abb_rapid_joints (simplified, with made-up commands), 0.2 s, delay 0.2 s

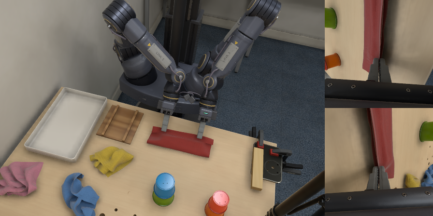R joints -38 44 25 120 -88 56 31, 368 80 35, 61 4 -79, 79 6 61, 2. L joints 7 3 8 151 -123 23 26, 352 228 35, 61 4 -79, -79 -5 -61, 2. Torso joints 326. Base. Camera 1049 234 988, -63 -16 -76, -31 95 6
T_ROB_R: MoveAbsJ [-37.6,44.4,24.8,119.9,-88.0,56.2,31.5], v10, fine, tool0;
T_ROB_R: g_MoveTo 2.0;
T_ROB_L: MoveAbsJ [6.6,2.7,8.0,150.7,-122.8,22.9,26.2], v10, fine, tool0;
T_ROB_L: g_MoveTo 2.0;
Set_torso [325.6];
Set_base [0.0,0.0,0.0];

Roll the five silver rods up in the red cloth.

T_ROB_R: MoveAbsJ [-38.2,45.1,24.6,120.4,-88.6,56.3,33.1], v20, fine, tool0;
T_ROB_R: g_MoveTo 3.0;
T_ROB_L: MoveAbsJ [7.1,4.0,8.1,151.6,-127.1,24.2,30.6], v30, fine, tool0;
T_ROB_L: g_MoveTo 3.0;
